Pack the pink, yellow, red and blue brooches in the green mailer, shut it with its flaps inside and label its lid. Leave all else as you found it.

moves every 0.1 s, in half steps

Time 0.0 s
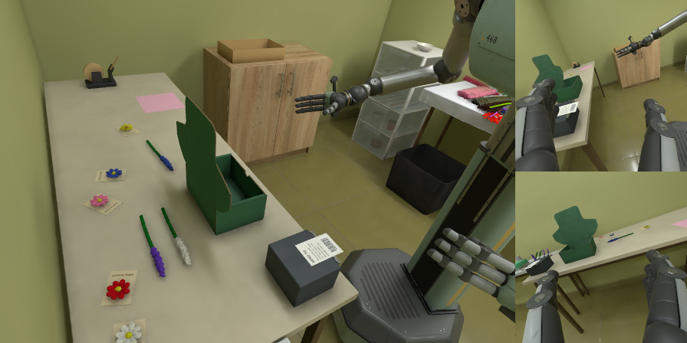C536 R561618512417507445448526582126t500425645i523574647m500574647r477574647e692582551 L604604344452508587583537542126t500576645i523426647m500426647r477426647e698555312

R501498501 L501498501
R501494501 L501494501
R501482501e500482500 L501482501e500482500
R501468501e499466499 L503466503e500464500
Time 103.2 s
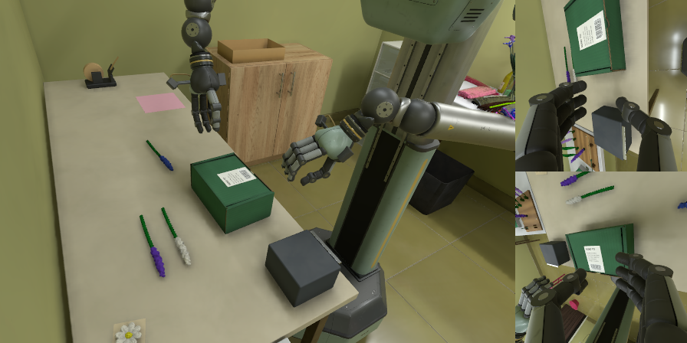C536 R480602432523587456459550576043t500469645i523529647m500529647r477529647e480495525 L534609395438578491575562524044t500532645i523470647m500470647r477470646e660571397

R553522460t500510500i500491500m500490500
R566528447t500506500i500495500m500495500r500495500
R572532444t500506500i500495500m500495500r500495500
R572532444500502500500t500502500i500499500m500499500r500499500
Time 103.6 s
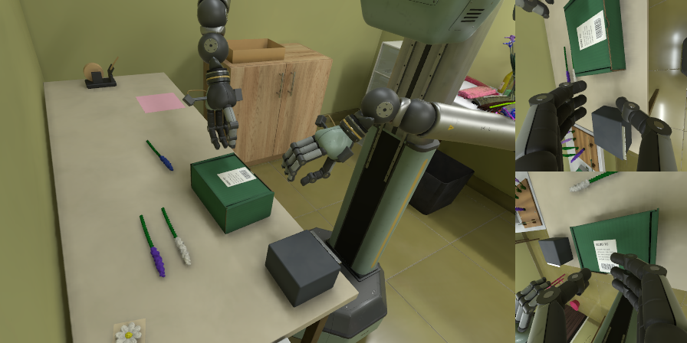C536 R491607423524587456459550576029t500476645i523523647m500522647r477523647e480501516 L534609395438578491575562524044t500532645i523470647m500470647r477470646e660571397

R565528451t500505498i500497499m500497499r500497499
R553526460t500502500i500498500m500498500r500497500
R538528473t500504499r500498500
R523534486t500500501i500500501
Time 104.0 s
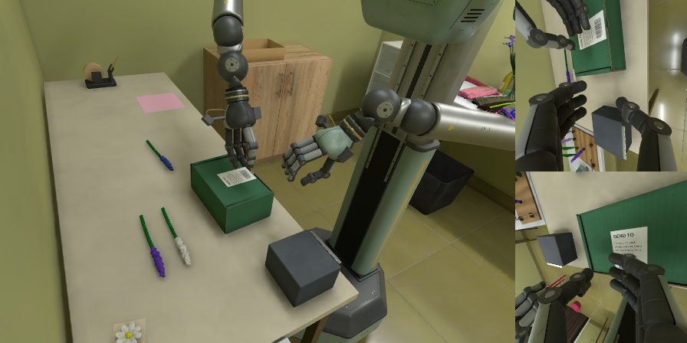C536 R504614413523587456460550577023t500479644i523520646m500520646r477520646e481508506 L534609395438578491575562524044t500532645i523470647m500470647r477470646e660571397

R510538493t500501500i500499500m500499500r500499500
R506540497t500499501
R503534500
R501526501
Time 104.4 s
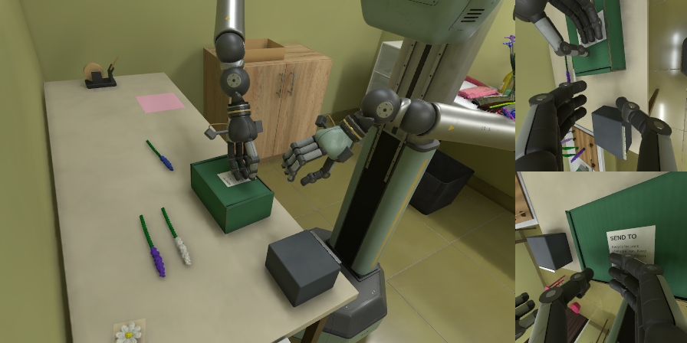C536 R506624411523587456460550577022t500479645i523519647m500519647r477519647e483514503 L534609395438578491575562524044t500532645i523470647m500470647r477470646e660571397

R503514500
R501504501i500502501m500501500
R503490500m500503501
R500478503i500504502r500502501e494480503
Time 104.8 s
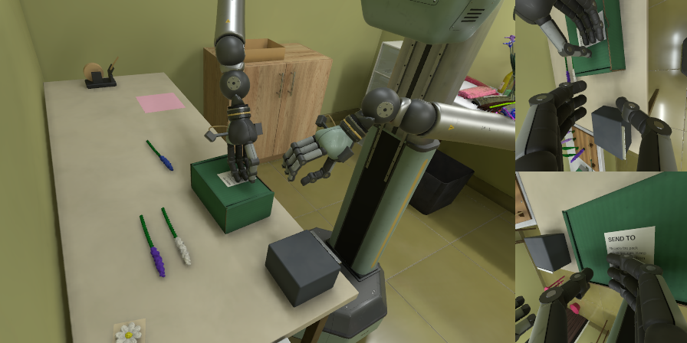C536 R506625411523587456460550577021t500479645i523517646m500517646r477518646e483514503 L534609395438578491575562524044t500532645i523470647m500470647r477470646e660571397

R489478517i500502501
R483492531m500501500
R489512526m500499500
R497524511i500499500m500499500
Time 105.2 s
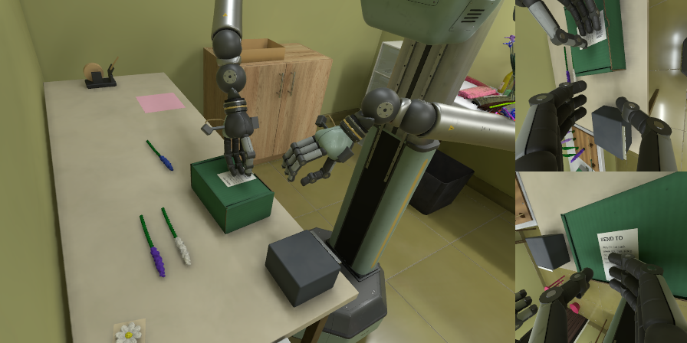C536 R503622415523587456460550577023t500479645i523520647m500520647r477519647e482512506 L534609395438578491575562524044t500532645i523470647m500470647r477470646e660571397

R500520503
R501506499
R503490497i500503501m500502501
R500478500i500504501m500503501
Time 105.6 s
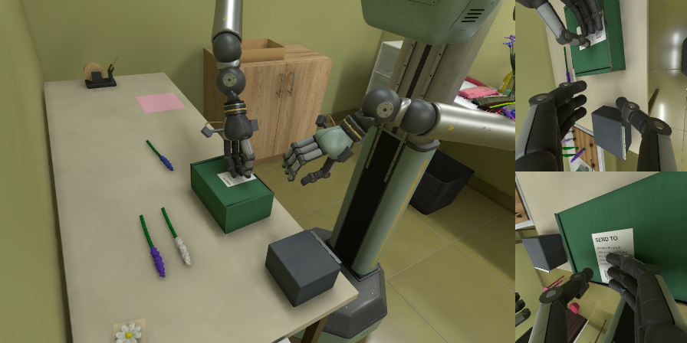C536 R503624416523587456460550577021t500479645i523517647m500518647r477519647e482512506 L534609395438578491575562524044t500532645i523470647m500470647r477470646e660571397

R490480516
R483492531i500501500m500501500
R489512526
R496524510
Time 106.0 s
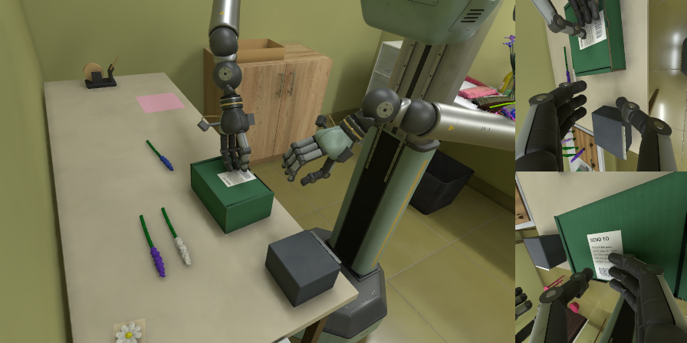C536 R500623420523587456460550577023t500479645i523520647m500519647r477519647e482511510 L534609395438578491575562524044t500532645i523470647m500470647r477470646e660571397

R501520501
R501506499
R501492499r500501500
R501478499t500499499i500504501m500503500r500503500
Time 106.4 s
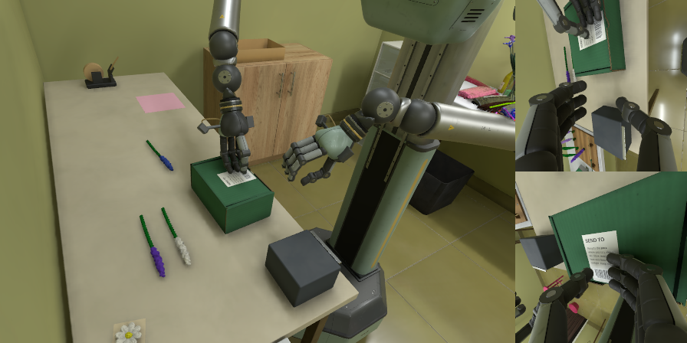C536 R500625420523587456460550577021t500479645i523517646m500518646r477518647e482512510 L534609395438578491575562524044t500532645i523470647m500470647r477470646e660571397

R499466501t500496499i500506500m500506500r500505500
R492458509t500492500i500508500m500508500r500508500
R475452523t500490500i500510500m500510500r500509500
R456450533i500507500m500507500r500507500
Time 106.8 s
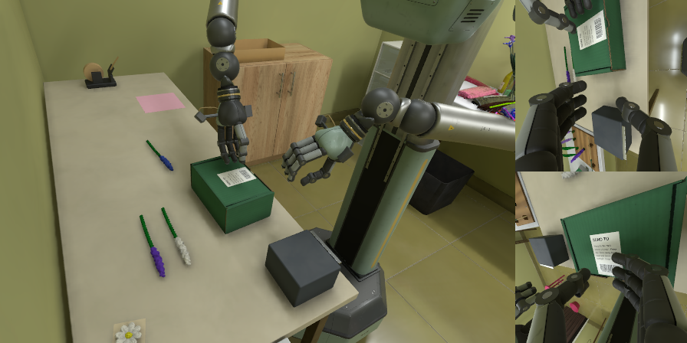C536 R497616422523587456460550577035t500473645i523526647m500526647r477526647e481506514 L534609395438578491575562524044t500532645i523470647m500470647r477470646e660571397

R445448541
R445450541
R449454537
R459462530e500470523
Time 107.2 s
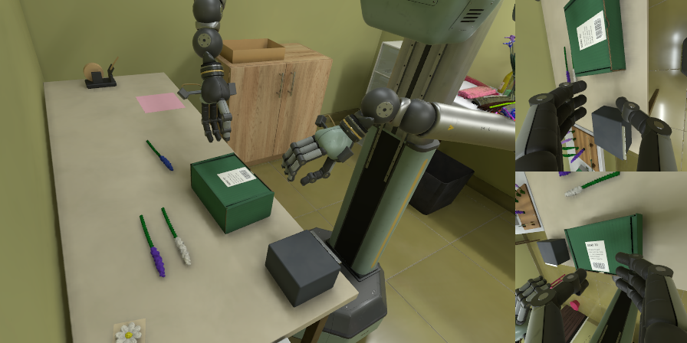C536 R485605431523587456460550577044t500469645i523530647m500530646r477530647e481498524 L534609395438578491575562524044t500532645i523470647m500470647r477470646e660571397

R473472521e502478516
R485484513e501486507
R494492506
hold
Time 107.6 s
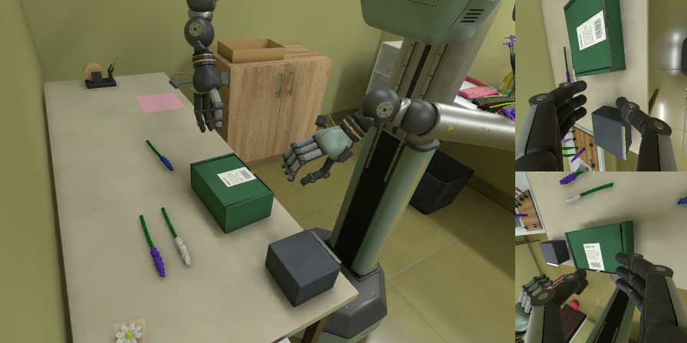C536 R480602434523587456460550577044t500468645i523530647m500530646r477530647e481495527 L534609395438578491575562524044t500532645i523470647m500470647r477470646e660571397

hold
R503500500
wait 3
R501500499
hold
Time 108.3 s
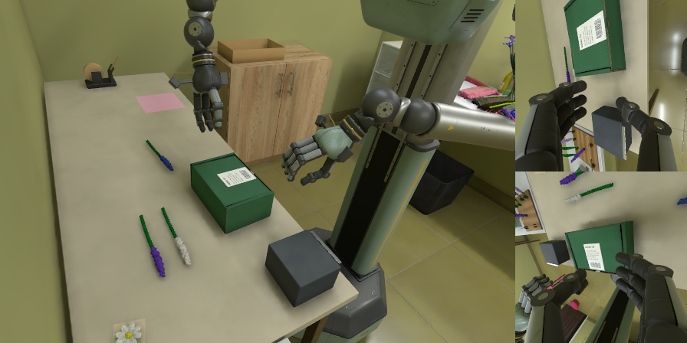C536 R480602434523587456460550577044t500468645i523530647m500530646r477530647e481495526 L534609395438578491575562524044t500532645i523470647m500470647r477470646e660571397

hold
hold
hold
hold
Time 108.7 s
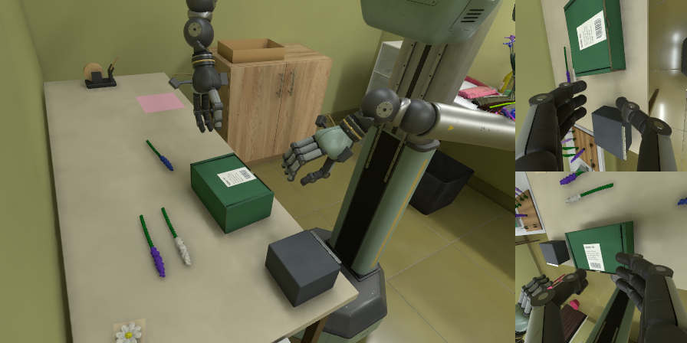C536 R480602434523587456460550577044t500468645i523530647m500530646r477530647e481495526 L534609395438578491575562524044t500532645i523470647m500470647r477470646e660571397

hold
hold
hold
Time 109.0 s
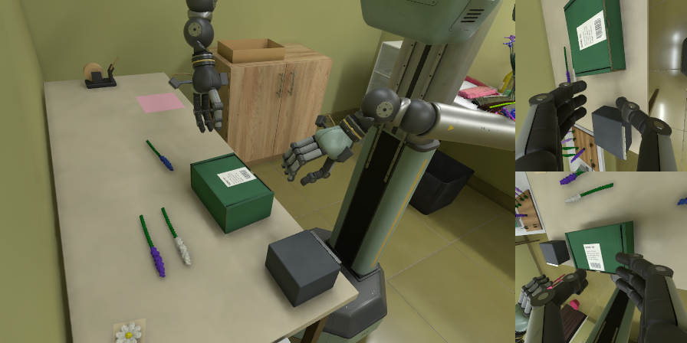C536 R480602434523587456460550577044t500468645i523530647m500530646r477530647e481495526 L534609395438578491575562524044t500532645i523470647m500470647r477470646e660571397

hold
hold
hold
hold
hold
R503498500
done
